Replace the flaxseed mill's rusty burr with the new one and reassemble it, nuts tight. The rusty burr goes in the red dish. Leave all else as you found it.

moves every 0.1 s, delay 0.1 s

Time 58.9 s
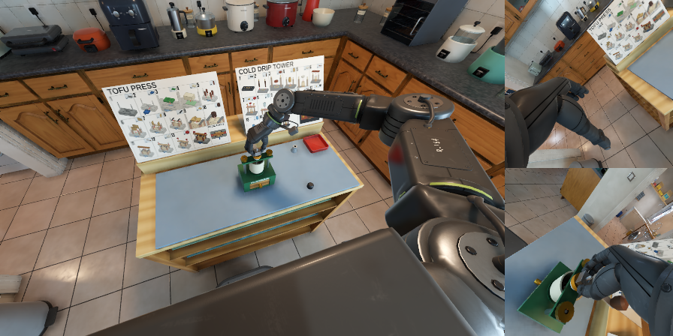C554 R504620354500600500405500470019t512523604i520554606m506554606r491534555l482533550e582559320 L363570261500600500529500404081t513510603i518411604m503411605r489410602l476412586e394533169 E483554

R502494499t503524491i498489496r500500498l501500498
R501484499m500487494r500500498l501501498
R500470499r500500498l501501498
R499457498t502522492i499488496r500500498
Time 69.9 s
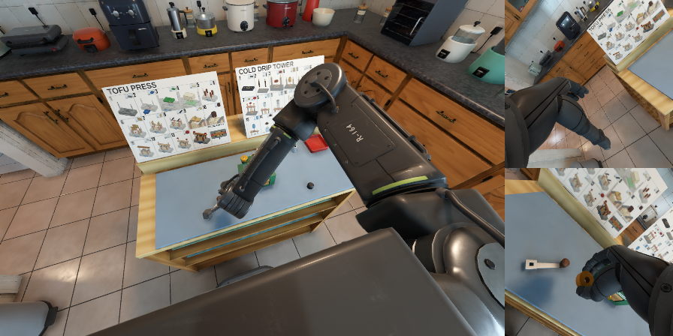C554 R479643315501600500469501595025t513519605i520557605m505557606r491536547l482535543e536549327 L363570261500600500529500404081t513510603i518411604m503411605r489410602l476412586e394532169 E483554

R503558500e511562490
R503544500e509546490
R503531500e507532492
R503519500
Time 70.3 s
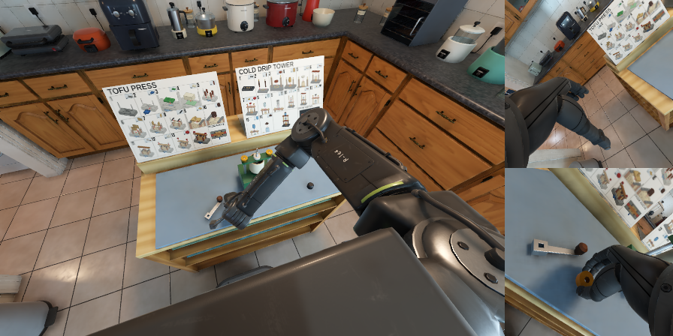C554 R479662315500600499469501595025t513519605i520557605m505557606r491536547l482535543e538572324 L363570261500600500529500404081t513510603i518411604m503411605r489410602l476412586e394532169 E483554

hold
R502503501t501511498i499496499m500493498r500501500
Rm500494498
Rt501513497i499495499m500493498
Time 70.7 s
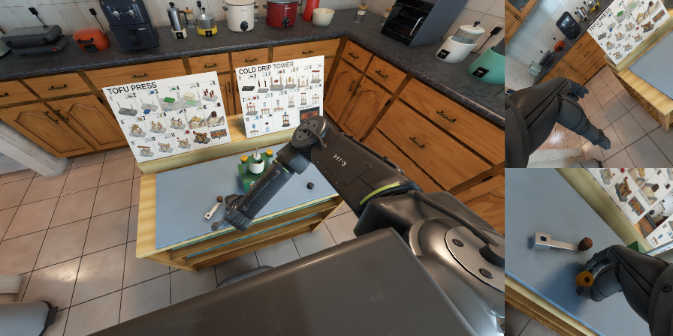C554 R479665316500600500469500595025t513519605i520557605m505557605r491536547l482535543e539576323 L363570261500600500529500404081t513510603i518411604m503411605r489410602l476412586e394532169 E483554

Rt500515496i499494498
Rt500512497i499495499m500494498
Rt500504500i500498500m500498500
Rt500499500i500501500m500501500
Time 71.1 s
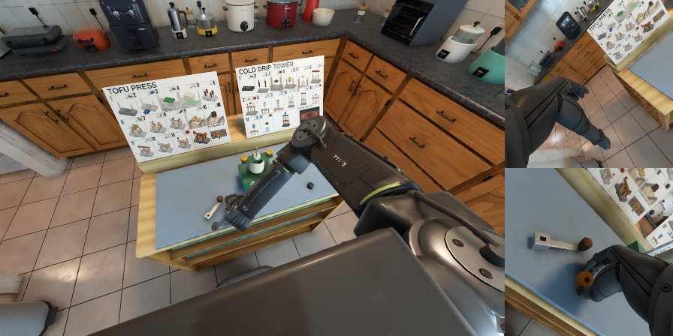C554 R479665316500600500469500595025t513519605i520557605m505557605r492536547l482535543e539576323 L363570261500600500529500404081t513510603i518411604m503411605r489410602l476412586e394532169 E483554

Rt500499500i500502500m500502500
Rt500498500i500502500m500502500
Rt500497500i500503500m500503500
Rt500494500i500505500m500507500r500499501l500500501
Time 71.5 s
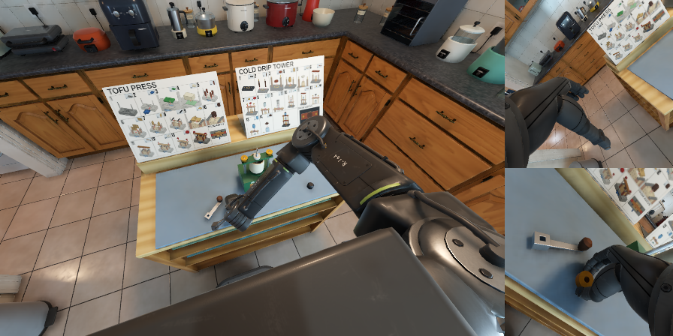C554 R479665316500600500469500595029t513518605i520559605m505559605r492536547l482535543e539576323 L363570261500600500529500404081t513510603i518411604m503411605r489410602l476412586e394532169 E483554

Rt499493500i500506500m500508500r500500503l501498502
Rt499493500m500508500r500499504l500499503
Ri500503500r500497504l501498504
R501498499i500502500m500504500r500498505l500499505
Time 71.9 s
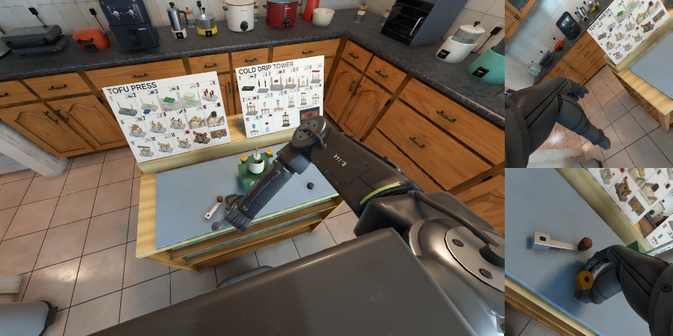C554 R479665316500600500469500595040t513512605i520564605m505566605r492535550l482533545e539576323 L363570261500600500529500404081t513510603i518411604m503411605r489410602l476412586e394532169 E483554

R501486500i500502500m500502500
R501470500500502500500t500501500m501500500r500501503
R500451500500512500500t500503500m500497500r500500502e496467509
R499438499500523500500i500499500e469438508
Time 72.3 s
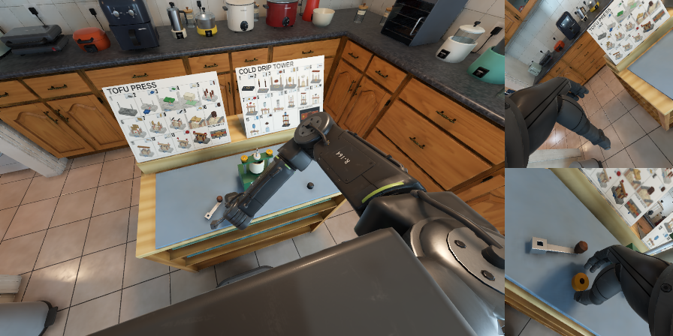C554 R480660316500600500470500595044t512511605i520566605m506568605r492534555l482532549e540574324 L363570261500600500529500404081t513510603i518411604m503411605r489410602l476412586e394532169 E483554

R500429499500532500500l500500501e450412502 Le499501501
R501424500500535499500m500499500e449399493
R505421503501538498500e462403484
R509421507500540498500e479411479
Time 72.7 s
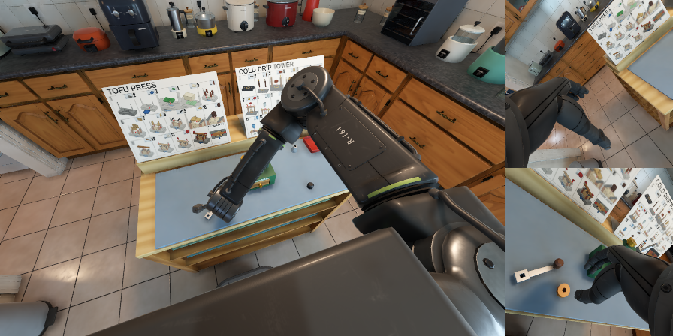C554 R479637316499600499504501600039t513513605i520565605m505566605r492533556l482532550e529550326 L363570261500600500529500404081t513510603i518411604m503411605r489410602l476412586e394533169 E483554

R518427516500543498500e492417475
R526436527500545499500e500423471
R535452539500547499500e511442478
R542467549500546500500e523467491
